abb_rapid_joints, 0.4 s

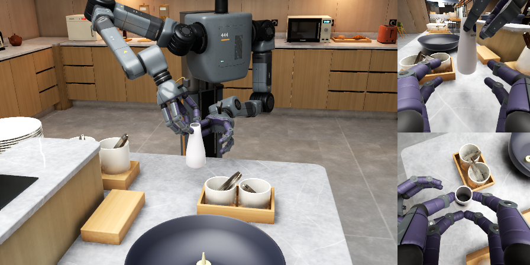R joints 45 126 -67 121 -53 39 -132, 472 -461 219, 46 23 -86, 42 -91 -1, 28, tips 22 -24 175, 22 24 175, -22 8 170, -22 -8 170. L joints 6 1 -69 102 -19 -29 116, 453 -374 141, 52 -82 -23, -85 -53 1, 98, tips 22 59 176, 22 -58 176, -22 -59 176, -22 59 176. Torso joints 700. Camera 1478 -1106 666, -77 52 -36, 57 82 -2
T_ROB_R: MoveAbsJ [44.9,125.7,-66.7,121.4,-52.8,39.0,-131.6], vmax, fine, tool0;
T_ROB_R: g_MoveTo 28.3;
T_ROB_R: Set_thumb [22.0,-23.6,175.4];
T_ROB_R: Set_index [22.1,23.9,175.0];
T_ROB_R: Set_middle [-22.1,7.9,170.3];
T_ROB_R: Set_ring [-22.1,-7.6,169.9];
T_ROB_L: MoveAbsJ [6.1,1.5,-69.3,102.4,-19.4,-29.4,116.4], vmax, fine, tool0;
T_ROB_L: g_MoveTo 98.5;
T_ROB_L: Set_thumb [22.4,59.2,175.8];
T_ROB_L: Set_index [22.1,-58.5,176.0];
T_ROB_L: Set_middle [-22.1,-59.2,176.2];
T_ROB_L: Set_ring [-22.1,59.2,176.3];
Set_torso [699.6];

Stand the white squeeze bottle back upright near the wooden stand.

T_ROB_R: MoveAbsJ [27.8,127.3,-51.1,116.3,-58.1,39.6,-102.5], vmax, fine, tool0;
T_ROB_R: g_MoveTo 13.6;
T_ROB_R: Set_thumb [22.0,-8.1,170.0];
T_ROB_R: Set_index [22.1,1.9,166.9];
T_ROB_R: Set_middle [-22.1,2.6,168.0];
T_ROB_R: Set_ring [-22.1,-2.6,167.8];
T_ROB_L: MoveAbsJ [6.7,11.4,-71.4,115.6,-13.3,-41.5,114.9], vmax, fine, tool0;
T_ROB_L: g_MoveTo 99.8;
T_ROB_L: Set_thumb [22.3,59.6,175.8];
T_ROB_L: Set_index [22.1,-59.2,176.0];
T_ROB_L: Set_middle [-22.1,-59.8,176.1];
T_ROB_L: Set_ring [-22.1,60.5,176.1];
